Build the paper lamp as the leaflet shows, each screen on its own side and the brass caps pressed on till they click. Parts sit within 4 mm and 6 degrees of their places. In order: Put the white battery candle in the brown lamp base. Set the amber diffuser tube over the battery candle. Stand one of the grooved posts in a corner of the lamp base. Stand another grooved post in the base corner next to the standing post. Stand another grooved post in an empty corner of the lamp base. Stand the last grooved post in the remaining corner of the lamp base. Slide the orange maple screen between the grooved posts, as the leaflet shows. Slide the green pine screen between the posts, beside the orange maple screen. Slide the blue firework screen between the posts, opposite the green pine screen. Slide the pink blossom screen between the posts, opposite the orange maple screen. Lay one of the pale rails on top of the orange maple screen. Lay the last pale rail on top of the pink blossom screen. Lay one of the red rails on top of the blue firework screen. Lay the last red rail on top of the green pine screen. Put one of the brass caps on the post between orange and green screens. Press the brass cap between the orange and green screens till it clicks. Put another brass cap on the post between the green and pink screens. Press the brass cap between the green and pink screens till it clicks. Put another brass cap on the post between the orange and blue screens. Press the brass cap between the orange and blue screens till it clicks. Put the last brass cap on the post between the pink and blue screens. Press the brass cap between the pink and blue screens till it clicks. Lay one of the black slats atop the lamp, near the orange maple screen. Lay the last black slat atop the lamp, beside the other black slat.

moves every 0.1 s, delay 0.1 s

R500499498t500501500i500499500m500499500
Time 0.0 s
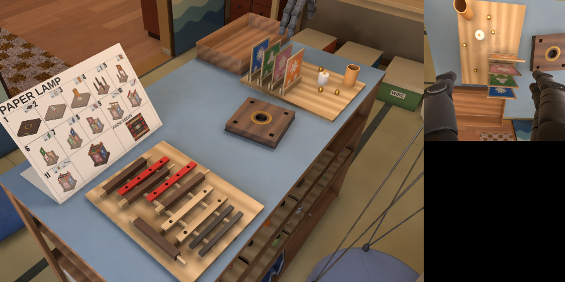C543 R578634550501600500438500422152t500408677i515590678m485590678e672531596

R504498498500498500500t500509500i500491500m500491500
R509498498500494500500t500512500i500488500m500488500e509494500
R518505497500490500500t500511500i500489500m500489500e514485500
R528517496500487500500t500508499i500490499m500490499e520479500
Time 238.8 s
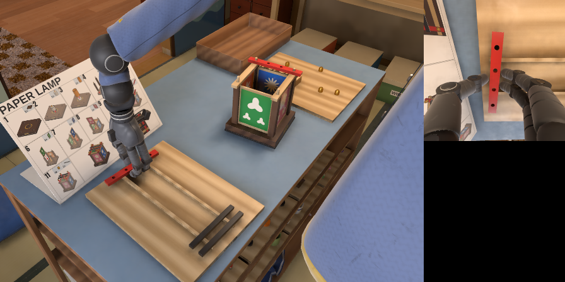C543 R444689431500600500572500430022t500477676i515523678m485522678e532544455

Rt500503501i500496500m500495500
Rt500503501i500496500m500495500
Rt500499500i500501500m500499500
Rt500511495i500492497m500491496
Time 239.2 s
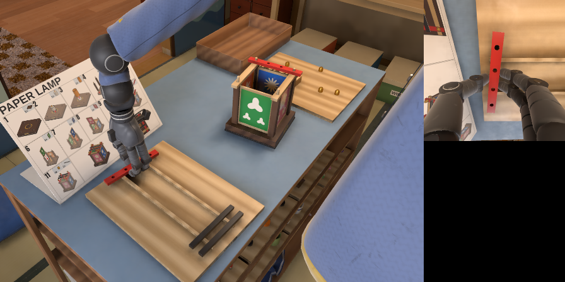C543 R444689431500600500572500430017t500479677i515519678m485518679e532544455

Rt500523489i500484493m500483492
Rt500530484i500477490m500477489
R500498499
R500490499t500528486m500477490
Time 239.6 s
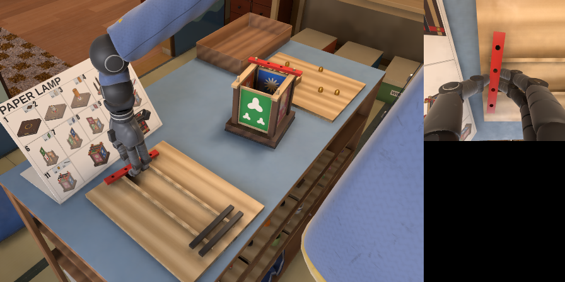C543 R444689431500600500572500430014t500481675i515518677m485517678e532544455

R500481499
R500477499
R500480498
R500488498
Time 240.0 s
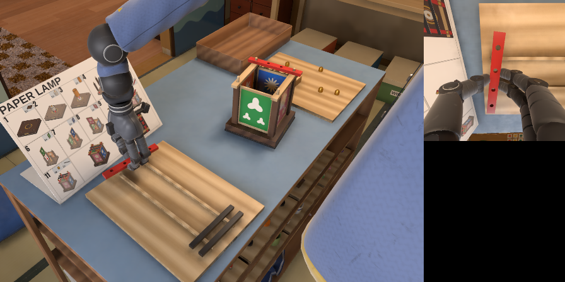C543 R444682431500600500572500430013t500481675i515518677m485517678e533540457

hold
hold
hold
hold
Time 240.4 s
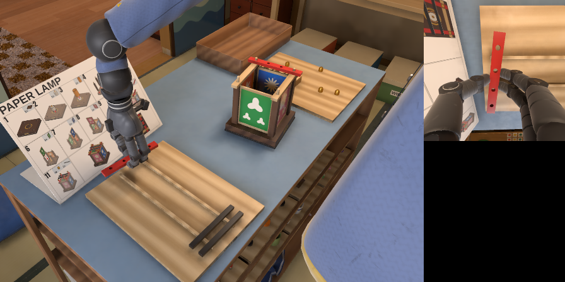C543 R444681431500600500572500430013t500481675i515518677m485517678e533538457

R504492501500503500500
R510485504500507500500
R520478509500512500500
R529473511500515500500
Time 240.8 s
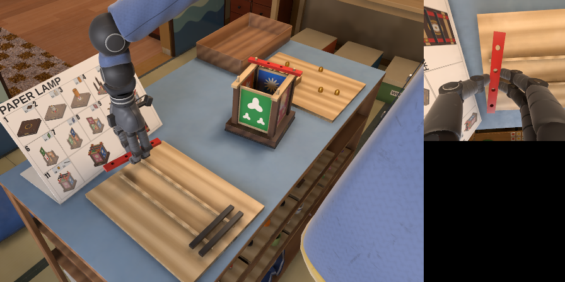C543 R447677433500600500566500425013t500481675i515518677m485517678e536537459

R537471516499516500500e536483527
R540470517499515500500e539483527
R541471518499515499500e544487526
R541472518499515499500
